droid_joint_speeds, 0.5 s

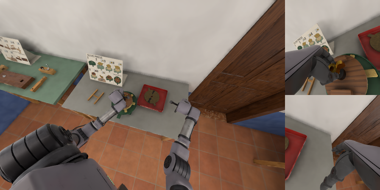R joints 34 -17 55 159 53 -168, 646 11 186, 0 0 -100, 100 0 0, 96, tips 15 -12 123, 26 105 124, 5 106 125, -16 106 122, -40 102 103. L joints -13 21 107 -11 -73 59, 389 445 182, -1 0 -100, -66 -75 0, 25, tips 15 -26 124, 22 -64 125, 5 -66 125, -12 -43 56, -28 -40 51. Torso joints 703. Base. Camera 209 43 948, 36 32 -88, 66 -75 0

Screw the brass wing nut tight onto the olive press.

[0.00, 0.00, 0.00, 0.00, 0.00, 0.00, 0.00, 0.000, 0.000, 0.000, 0.000, 0.000, 0.000, 0.000, 0.000, 0.000, 0.000, 0.000, 0.000, 0.000, 0.000, 0.000, -0.18, 0.28, 0.04, 0.50, 0.49, -0.59, 0.90, 0.000, 0.000, 0.000, 0.000, 0.000, 0.000, 0.000, 0.000, 0.000, 0.000, 0.000, 0.000, 0.000, 0.000, 0.000, 0.000, 0.000, 0.000, 0.000]
